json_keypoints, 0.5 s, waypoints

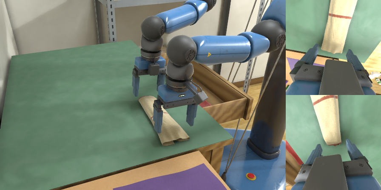R 613 76 850, 9 0 -100, 100 0 9, 82. L 617 292 852, 4 0 -100, -100 0 -4, 94. Base. Camera 917 842 1312, -30 -81 -50, -93 36 -2
{"right": {"points": [603.2, 75.3, 969.3, 562.9, 75.6, 845.4, 664.1, 75.5, 854.2]}, "left": {"points": [612.7, 291.5, 971.4, 560.5, 291.5, 849.3, 674.4, 291.9, 853.8]}, "base": [0.0, 0.0, 0.000]}

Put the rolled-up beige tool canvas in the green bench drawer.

{"right": {"points": [608.7, 76.7, 936.1, 565.8, 77.4, 813.9, 663.2, 77.2, 818.6]}, "left": {"points": [619.6, 288.3, 934.1, 563.1, 288.8, 813.9, 677.1, 288.6, 814.3]}, "base": [0.0, 0.2, 0.000]}
